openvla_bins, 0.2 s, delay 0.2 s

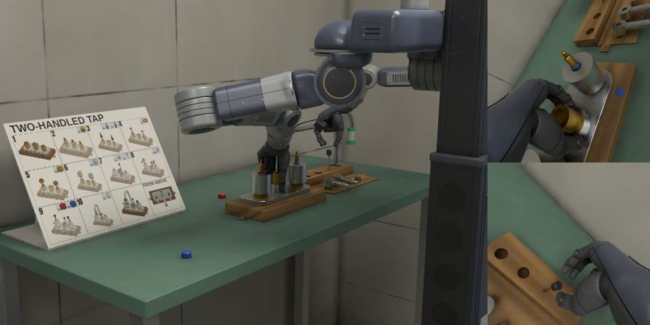R 269 -64 2097, 0 98 20, -86 -10 50, 28, tips 15 25 125, 24 68 126, 6 68 125, -10 40 66, -21 39 59. L 95 57 1789, 0 98 21, 16 20 -97, 42, tips 15 -17 124, 24 -74 126, 6 -74 125, -10 -42 56, -22 -42 51. Base. Camera 487, 0 -98 -20

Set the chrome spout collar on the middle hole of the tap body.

128 128 128 128 128 128 76 128 128 128 128 128 128 128 128 128 128 128 128 128 128 128 128 128 128 128 128 128 133 128 131 128 128 125 128 128 125 128 128 128 128 128 128 128 128 128 128
